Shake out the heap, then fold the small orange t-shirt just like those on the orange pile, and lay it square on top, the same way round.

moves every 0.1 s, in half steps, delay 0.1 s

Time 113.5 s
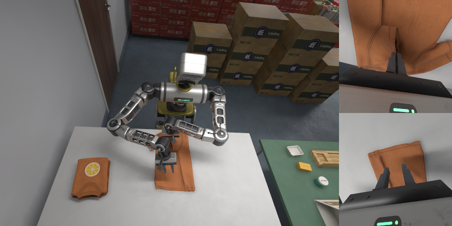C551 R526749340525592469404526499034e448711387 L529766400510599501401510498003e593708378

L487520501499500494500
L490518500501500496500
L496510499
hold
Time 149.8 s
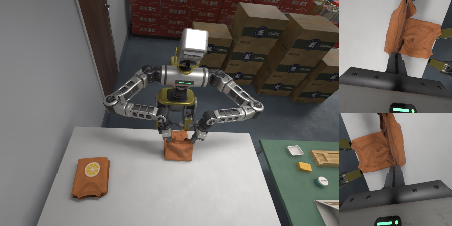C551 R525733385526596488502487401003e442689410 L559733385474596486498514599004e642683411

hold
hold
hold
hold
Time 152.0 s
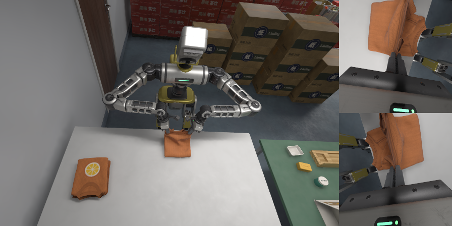C551 R523746405528596492502491400003e437696421 L558746406473596491498509600004e645690420

R497544532498500499500 L499544533
R498542528 L499542529497500501500
R498538523497500498500 L500538522496500502500
R500534517488498496500 L500534517488502504500
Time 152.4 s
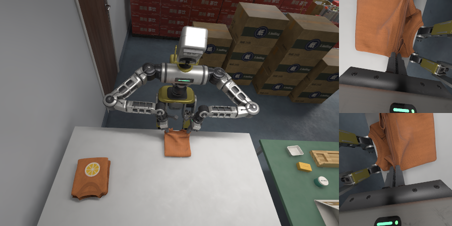C551 R523755413529595491502490400003e435701424 L558755413472595490498510599004e645696422

R499532516478498497500 L500530514479502502500e503522509
R500528514475500497500 L500528514474500502500
R499524512475500497500 L499526512473500503500
R499522509473498496500 L499522509473502503500
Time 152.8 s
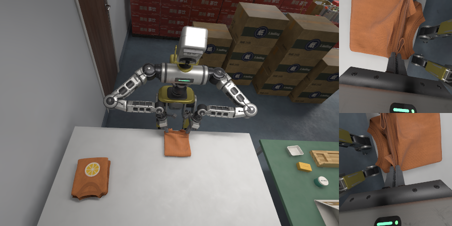C551 R523762416531593479502477403003e434707428 L558762417470593478498523597004e646702424

R500520507473498496500 L500518507473502503500
R499514504473500496500 L499514504473500503500
R501510503476500496500 L501510503476500503500
R500506500485500497500
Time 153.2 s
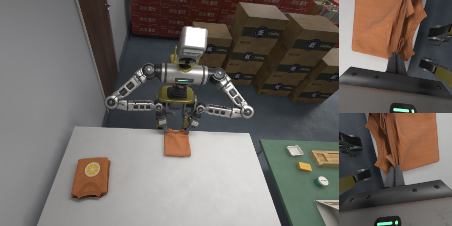C551 R523766418534586462502459409003e432713434 L558766418468586460498541591004e646709428

L500502500494500501500
hold
hold
hold
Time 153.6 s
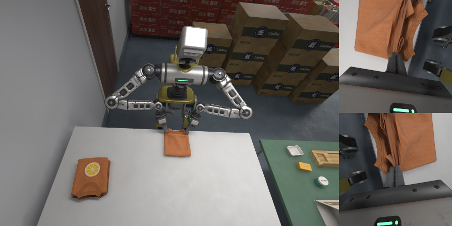C551 R523767418535583457501453412003e432714436 L557767419467583455498547588004e646712430

hold
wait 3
R501498503503498499500 L499500502504500501500
R499500504507498497500 L499500504508502503500
R498500506509498497500 L501500506508502503500
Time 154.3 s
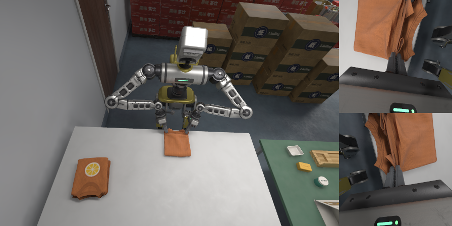C551 R523767418536583458502454411003e432714436 L557767419466584457498545589004e646711429

R499502509508498498500 L500500507509502501500
R500500510508498498500e496488495 L500500507510502502500
R500500507509498497510 L499502504510502502510
R499500504511500498505 L499502504510500502505
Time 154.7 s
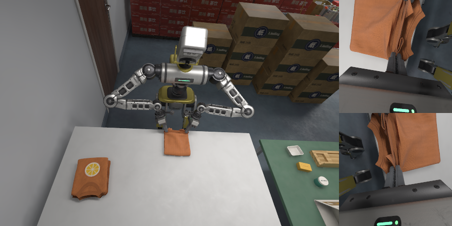C551 R523767420538585464502460408006e431712436 L557767420464586463498539592008e648709430

R499500504512500501500 L499502504512500501500
R501500503512500501508 L501502503512500501507
R501502503513500499515 L501500503512500501515
R501502503513500499500 L501500503513500499500
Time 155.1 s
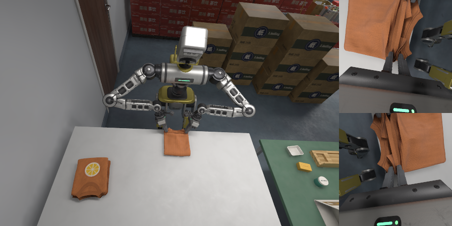C551 R523767421538588472502469405022e430709435 L557768421463588471498531595022e648708430

R499502504512500501500 L499502504513500499500
R500502507512500501500 L498502506512500501500
R502502508513500499500 L499502509510500502500
R499502512511500498500 L501500513510500502500
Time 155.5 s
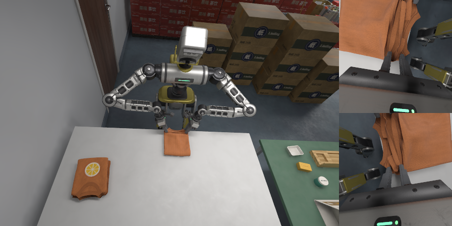C551 R523768422538590480502478403022e430708434 L557768422463590479498522598022e648706429

R499502516511500498500 L501502516512500501500
R499502519511498498500 L500502517512500501500
R500502517511498498503 L499502519510500502503e501494498
R500502517511500498500 L499502519510500502500
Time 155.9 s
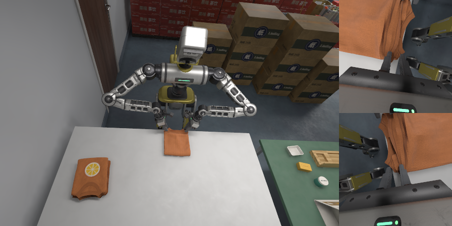C551 R523768426539591488503486401022e430707434 L557768426462591487498514599022e649705429

R499500516511500498500 L500502517510502502500
R499500512511500498500 L499500512512502504500
R500500507511500498500 L502498508513500502500
R497496505514500497500 L505494503515500503500
